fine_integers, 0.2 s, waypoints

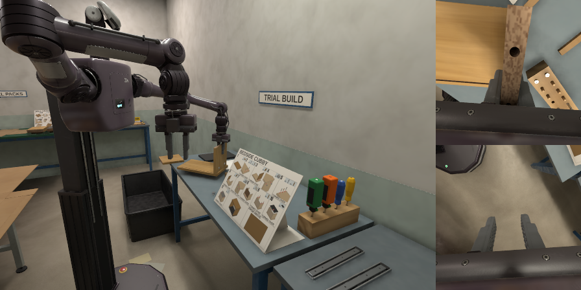R 444 -288 367, 0 0 -100, 100 0 0, 36. L 513 477 160, -2 1 -100, 95 -32 -2, 16. Base. Camera 620 -910 556, -9 97 -24, 100 9 0
44401,-28817,36676,-22225,-22203,-1,3600,51272,47724,15990,-25392,-18194,121,1580,0,0,0

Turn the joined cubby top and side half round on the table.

44410,-28871,36731,-22225,-22202,-15,3600,51459,50155,16358,-23712,-19895,295,79,2,3,2
